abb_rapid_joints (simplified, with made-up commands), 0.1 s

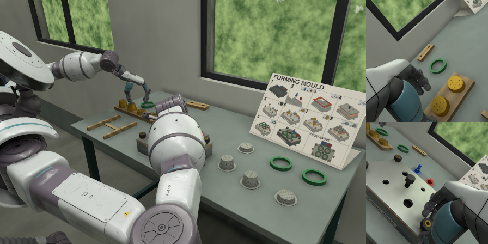R joints 130 79 -82 134 78 -66 36, 597 -259 948, 1 2 -100, 91 41 2, 34, tips 21 31 154, 33 86 154, 9 85 154. L joints 127 69 -79 116 74 -69 36, 732 299 956, 1 0 -100, -97 24 -1, 60, tips 21 -18 153, 34 -98 154, 9 -98 154. Torso joints 280. Base. Camera 37 -964 1511, 56 70 -44, 78 -63 -3
T_ROB_R: MoveAbsJ [130.5,78.8,-82.4,134.5,78.4,-65.5,35.8], v10, fine, tool0;
T_ROB_R: g_MoveTo 34.0;
T_ROB_R: Set_thumb [20.9,30.9,153.7];
T_ROB_R: Set_index [33.4,85.5,154.5];
T_ROB_R: Set_middle [8.9,85.1,154.1];
T_ROB_L: MoveAbsJ [126.9,68.7,-79.3,116.0,74.1,-69.2,36.0], v10, fine, tool0;
T_ROB_L: g_MoveTo 59.7;
T_ROB_L: Set_thumb [21.0,-17.8,153.0];
T_ROB_L: Set_index [34.0,-97.6,154.4];
T_ROB_L: Set_middle [9.4,-98.2,154.2];
Set_torso [280.3];
Set_base [0.0,0.0,0.0];

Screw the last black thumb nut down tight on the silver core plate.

T_ROB_R: MoveAbsJ [130.5,76.5,-82.3,133.6,77.7,-67.0,36.4], v100, fine, tool0;
T_ROB_R: g_MoveTo 33.1;
T_ROB_R: Set_thumb [21.0,31.2,153.7];
T_ROB_R: Set_index [33.9,84.9,154.4];
T_ROB_R: Set_middle [8.9,84.9,154.2];
T_ROB_L: g_MoveTo 60.0;
T_ROB_L: Set_thumb [21.1,-17.5,153.0];
T_ROB_L: Set_index [34.0,-97.1,154.4];
T_ROB_L: Set_middle [9.3,-97.5,154.2];
Set_base [-0.1,0.1,0.0];
